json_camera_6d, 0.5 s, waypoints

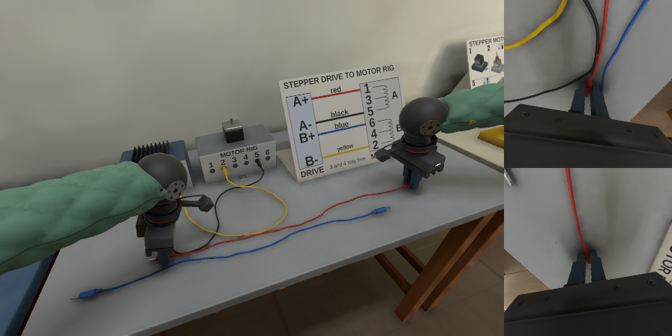R 441 40 625, 31 72 61, -29 -54 79, 11. L -193 191 495, -18 83 53, 20 56 -80, 11. Camera 444, -7 -81 -58
{"right": {"position": [0.441, 0.040, 0.625], "rotation": [-0.905, 0.424, -0.042, -0.291, -0.543, 0.788], "gripper": 0.011}, "left": {"position": [-0.193, 0.191, 0.495], "rotation": [0.962, 0.038, 0.270, 0.203, 0.559, -0.804], "gripper": 0.011}}

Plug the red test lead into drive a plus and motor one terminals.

{"right": {"position": [0.359, -0.008, 0.582], "rotation": [-0.835, 0.520, -0.178, -0.463, -0.492, 0.737], "gripper": 0.000}, "left": {"position": [-0.209, 0.145, 0.478], "rotation": [0.982, 0.152, 0.108, -0.001, 0.584, -0.812], "gripper": 0.000}}
